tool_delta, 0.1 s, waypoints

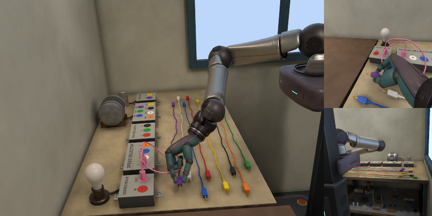R 9 537 709, -4 76 -65, -100 -3 3, 1, tips 15 34 125, 16 57 126, 7 44 66, -10 40 59, -21 40 53. Base. Camera 580, -3 40 92, 100 8 0

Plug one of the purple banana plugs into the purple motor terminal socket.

R437526381500464478499t501517495i503484494m500501497r499503497l500501498 B499500500
